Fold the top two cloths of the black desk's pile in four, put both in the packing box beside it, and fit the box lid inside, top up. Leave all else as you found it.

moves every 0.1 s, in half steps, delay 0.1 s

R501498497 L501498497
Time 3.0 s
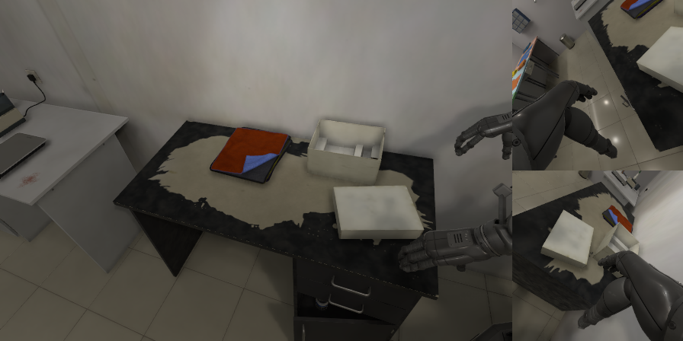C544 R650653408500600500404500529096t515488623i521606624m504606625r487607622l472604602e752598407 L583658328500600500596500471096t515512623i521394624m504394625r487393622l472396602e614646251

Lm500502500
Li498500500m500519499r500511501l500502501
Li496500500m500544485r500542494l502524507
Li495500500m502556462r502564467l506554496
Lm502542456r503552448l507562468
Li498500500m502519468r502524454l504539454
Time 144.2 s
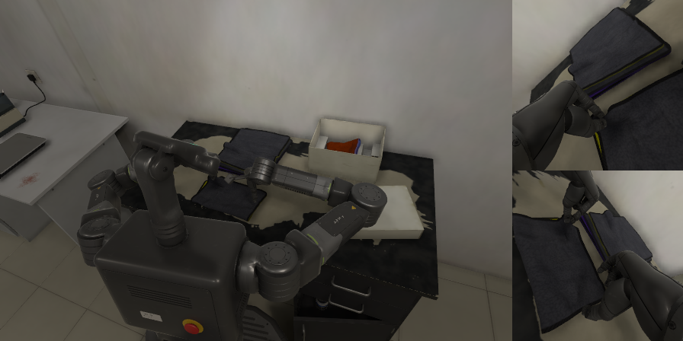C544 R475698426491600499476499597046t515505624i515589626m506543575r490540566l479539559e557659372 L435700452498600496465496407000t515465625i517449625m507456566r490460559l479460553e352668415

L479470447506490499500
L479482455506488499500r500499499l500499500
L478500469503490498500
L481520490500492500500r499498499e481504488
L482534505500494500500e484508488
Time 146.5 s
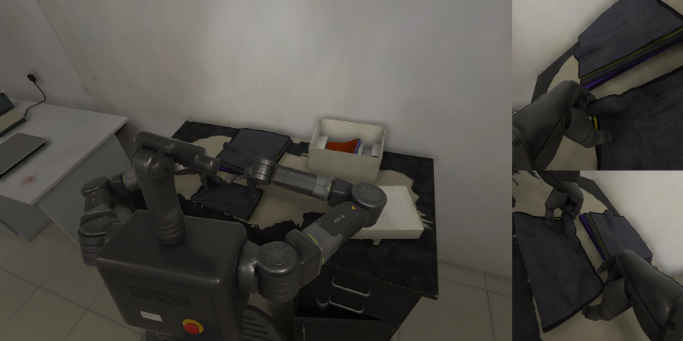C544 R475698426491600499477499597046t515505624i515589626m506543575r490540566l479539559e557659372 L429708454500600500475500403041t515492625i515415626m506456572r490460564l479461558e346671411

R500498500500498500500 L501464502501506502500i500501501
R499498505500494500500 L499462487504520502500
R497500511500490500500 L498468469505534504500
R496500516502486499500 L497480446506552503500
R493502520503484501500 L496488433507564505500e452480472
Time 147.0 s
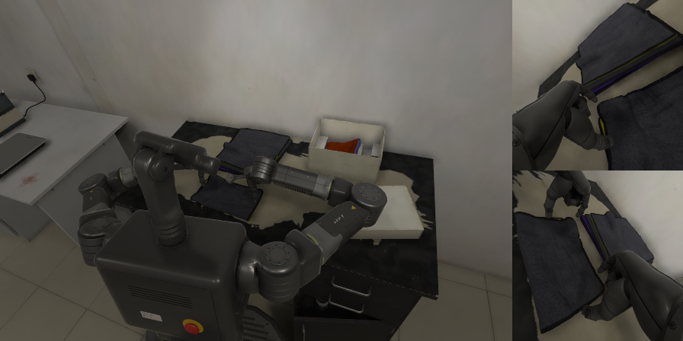C544 R474698427492600499473499596046t515505624i515589626m506543575r490540566l479539559e557659372 L429701452499600502464501407047t515496625i515410625m506457574r490460566l478461560e344668411

R492502523500482500500 L497494426508570507500e450478469
R492504523500480500500 L497496426508572507500
R493502525500480500500 L499496425507574508500
R490504522500478500500 L500498427507574508500
R479504524500468500500 L513500437507574505500
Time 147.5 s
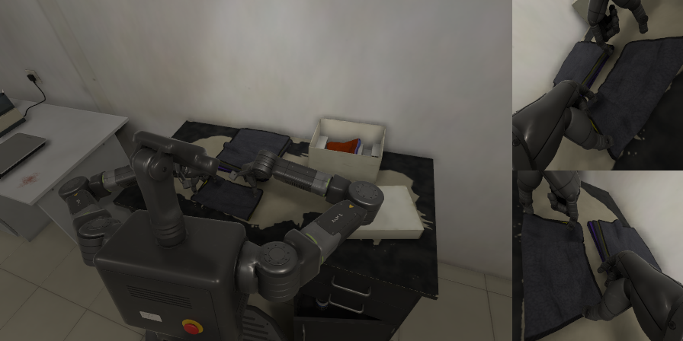C544 R472699433492600498459499591046t515505624i515589626m506543575r490540566l479539559e556659374 L428699436496599510419503441047t515496625i515410625m506457574r490460566l478461560e333663404

R466508522501456502500 L526504448508572502500
R453510522501444502500 L544508461510574501500
R443512521500436500500 L555510471510572501500
R437510520502430499500 L561512477509572500500
R441510518503434501500 L557512479507566501500
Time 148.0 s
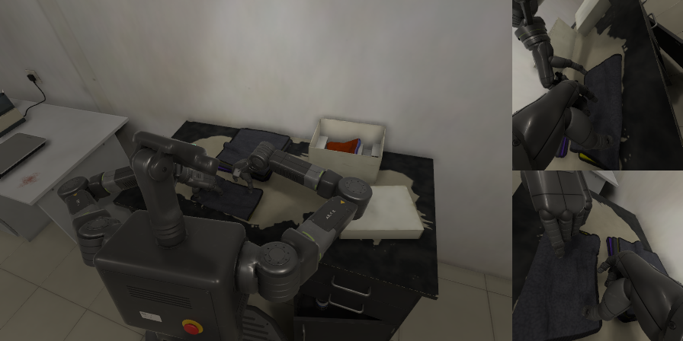C544 R464701439493600494428499569046t515505624i515589626m506543575r490540567l479539559e549660381 L436701425502598518400502499047t515496625i515410625m506457574r490460566l478461560e335664405

R456508511501448502500 L544508484506552499500
R470504508501464502500 L532504487504536500500
R487502501
R495500499502494499500 L505500497503506501500
L501498497
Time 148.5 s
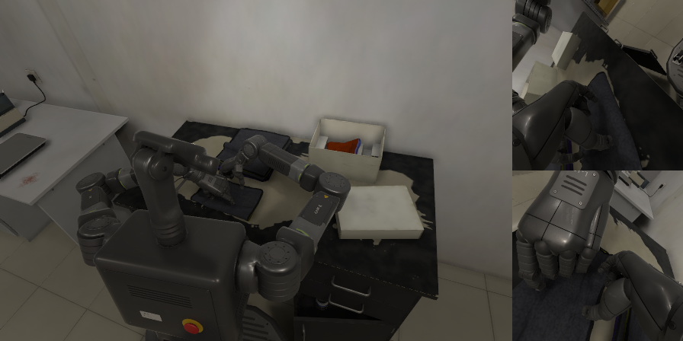C544 R454703442495600492407498537046t515505624i515589626m506543575r490540567l479539559e538663388 L445703422510598520407502536047t515496625i515410625m506457574r490460566l478461560e344667411

hold
hold
R502510496500504500500t500505500i500497500 L497512499500504500500t500497500i500505500
R501524493500508500500 L495526496500508500500e495506496
R501532493500508500500i500497500 L495536496500508500500
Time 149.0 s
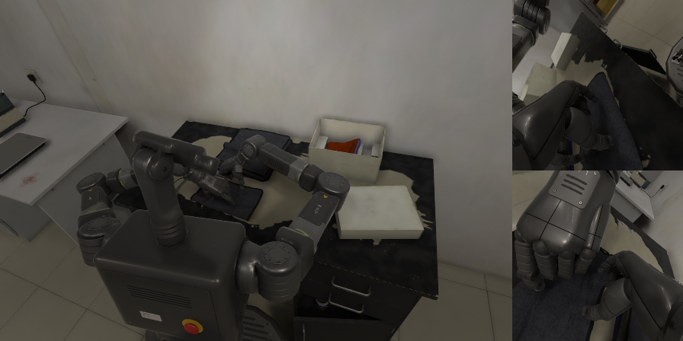C544 R454704442496600493407499537046t515505624i515589626m506543575r490540567l479539559e537663388 L445704422510597520407502538046t515496625i515411626m506457574r490460566l478461560e344667411

R501530495500506500500t500504500i500497500 L496530498t500497500i500505500
R502520496t500504500i500497500 L499522498500502500500i500505500
R501512497i500497500 L499512498t500497500
Rt500504500i500496500 L499508498i500505500
Li500505500
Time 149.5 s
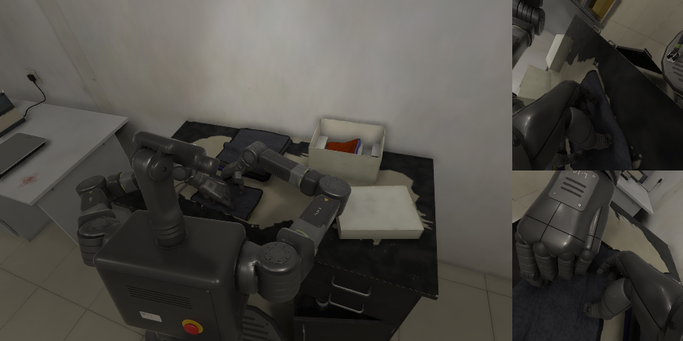C544 R454709441496600493409499541039t515510624i515585626m506543575r490540567l479539559e538666387 L445709421511597520409502541041t514493625i515418625m506457574r490460566l478461560e343669410

R502508499t500504500i500496500 Lt501496500
Ri500496500 Li500505500
Rt500504500i500496500 Li501505500
Ri500495500 Lt502496500i501505500
Rt500499500 Lt502495500i501506500
Ri500495500
Ri500495500 Lt501495500i500506500
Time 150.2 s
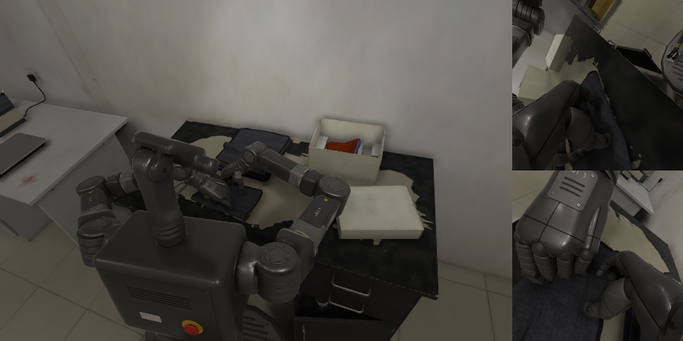C544 R454709441496600493409499541036t515511624i515581626m506543575r490540567l479539559e538666387 L445710421511597520409501541037t513492624i515423625m506457574r490460566l478461560e343669410

Ri500495500 Lt501494500i500506500
Rt499501500i500495500 Lt502494500
Ri500494499 Lt502494500i501507500
Lt502494500
Ri500494500 Lt502494500i501507499
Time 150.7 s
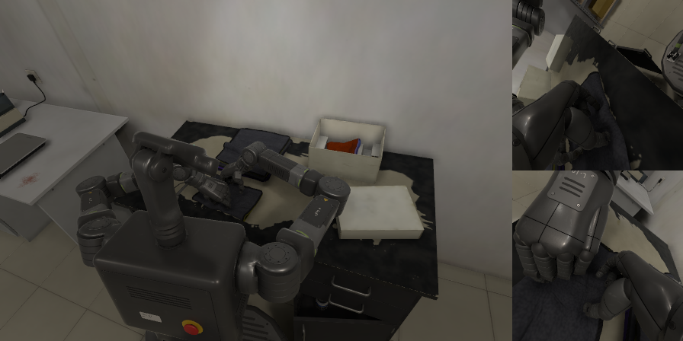C544 R453709441496600493409499541035t515510624i515576626m506543575r490540567l479539559e538666387 L445710421511597520409502541031t513488624i514428626m507457574r490460566l478461560e343669410

L499506498i501508499
Lt502495500
R502506496i501494500 Lt502495500
Ri501494500 Lt502495500i501505500
R503506498i500494500 L499504498t501494500
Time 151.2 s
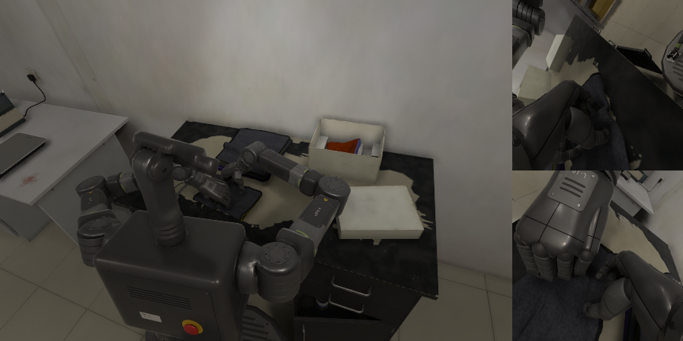C544 R453709441496600493409499541033t515510624i515572626m506543574r490540567l479539559e538666387 L445710421511597520409502541023t513484624i515435625m507457574r490460566l478461560e343669410

Ri500494499 Li500505500
Ri500493499 Lt501495501i500506500
Ri500494500 Lt502495501i501506500
Lt502494500i501507499
Ri501495500 Lt501492499i501508499
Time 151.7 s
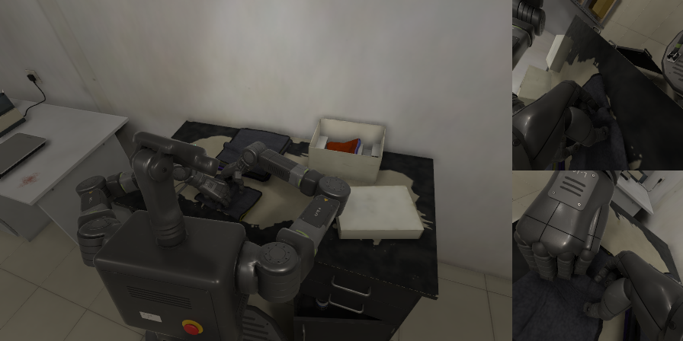C544 R453709441496600493409499541029t515511624i515565625m506543575r490540567l479539559e538666387 L445709421511597520409502541017t513480625i515438626m507457574r490460566l478461560e343669410

Ri501493500 Lt501492499i501508499
L499506498
Ri500494500 Lt501495500i500503499
Ri501493499 Lt501495500
Ri501493499 Lt501495500
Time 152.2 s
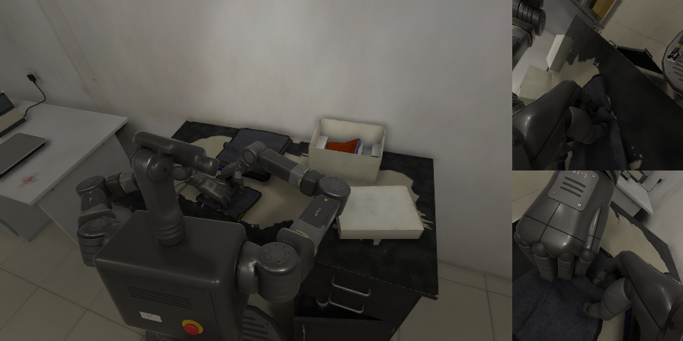C544 R453709441495600493409499541025t516511624i516558626m506543575r490540567l479539559e538666387 L445709421511597520409502541007t514472624i516443626m507457574r490460566l478461560e343669410

R503504498i501494499 Lt501494500
Ri500495499 L499504498t501494500
Lt501493500
Ri501497499 Lt501492499
Rt500505500i500501500 Lt501492499
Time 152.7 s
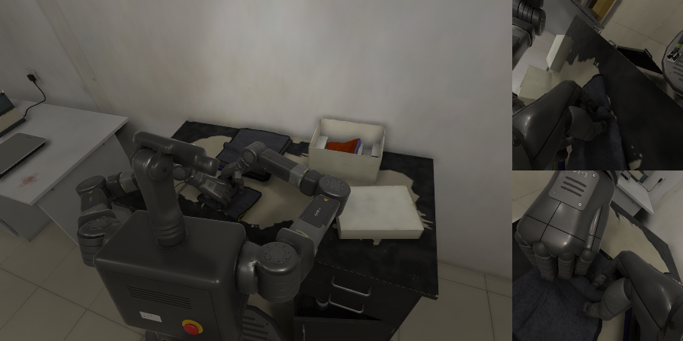C544 R454709441496600493409499541021t516511624i517550625m506543575r490540567l479539559e538666387 L445709421511597520409502541004t514468625i516442626m507457574r490460566l478461560e343669410

Rt500511500i501496499m500500498r500500498l500500499 Lt501492498i501508498m500500499
Rt500516499i501491497m500500497r500500497l500500497 Lt502488496i502513496m500500497r500500497l500500498
Rt500518498i502487495m500500497 Lt502483494i503519493l501500497
Rt500517497i502486494m500500497r500500497 Lm500500497r500500497
Rt500515497m500500497r500500497l501501498 Lm500500497r500500497l501499497
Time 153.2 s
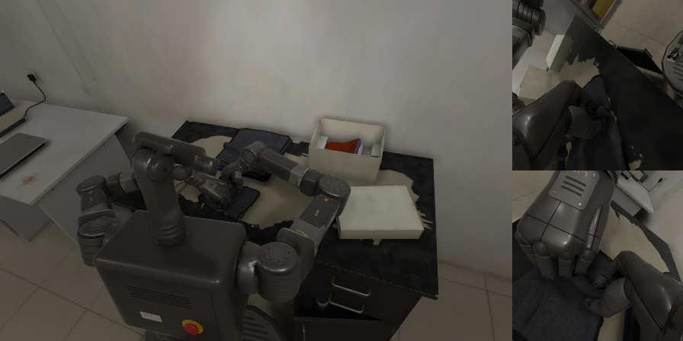C544 R454709441496600493409499541008t516521624i518544623m506544572r490540564l479540557e538666387 L445709421511597520409502541000t514465625i516444626m507457572r490460564l478461558e343669410

Ri502489495m500500497l501501498 Lm500500497r500500497
Rt500515498m500500497r500500497l501501498 Lm500500497l501499498
Rt500515497m500500497r500500497l500500498 Lm500500497r500500497l500500498
R499502498m500500497l500500498 L499502498m500500497l500500498
R499500498t500515497m500500497r500501497l500500498 Lm500500497r500499497l500500498
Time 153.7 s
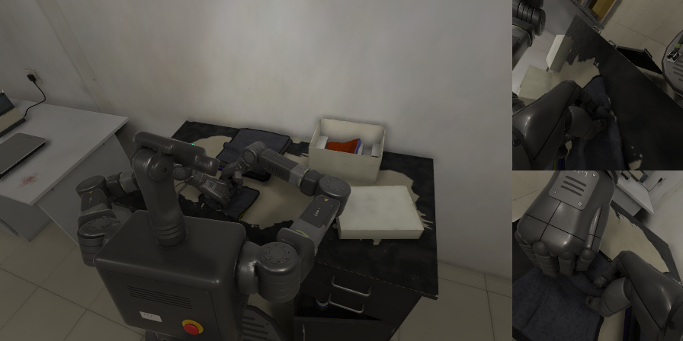C544 R454709441496600493409499541006t516523624i518544623m506544567r490540560l479541554e538666387 L445709421511597520409502541000t514465625i516444626m507456568r490460560l479460554e343669410

R499498498m500500497l500501498 L499500498m500500497l500499498
Rm500501498 Lr500499498
Rt500515497m500501498r499501499l500501499 Li503516494m500499498r500499498
Rm500501499 Ll500499499
Rr500501499 Lr500499499
Rr500502499 Lr499498499
